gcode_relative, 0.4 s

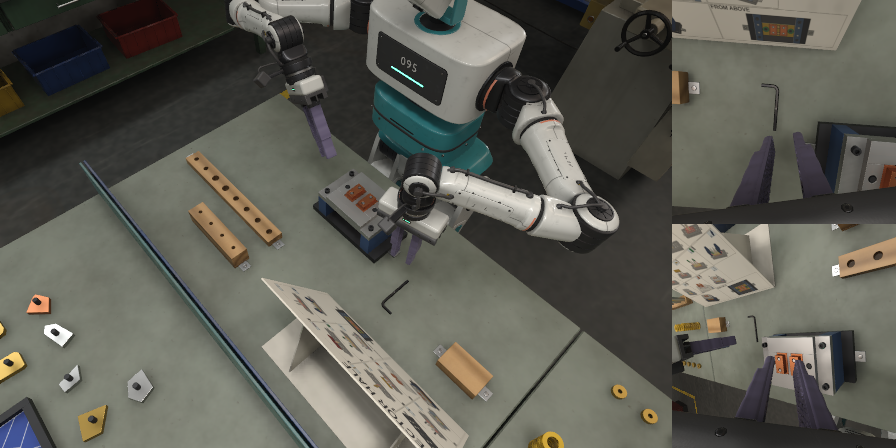R 385 -10 229, 8 59 -81, -25 -77 -59, 26. L 404 257 131, -1 0 -100, 22 -98 0, 26. Base. Camera 869 542 983, -39 -42 -82, -74 67 1

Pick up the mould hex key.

T1 G91 G1 X17.2 Y5.5 Z15.5 A4.5 B-5.0 C11.8 S26.0
T2 G91 G1 X7.3 Y10.6 Z-59.6 A0.3 B-0.3 C-10.3 S26.0
